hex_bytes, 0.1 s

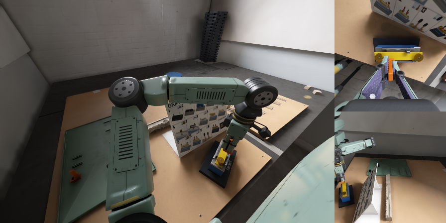R 249 399 283, 0 100 0, 61 0 80, 7. Base. Camera 575, 0 62 79, 100 0 0

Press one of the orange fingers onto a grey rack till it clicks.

7FF8018427F682A806FF7800800800
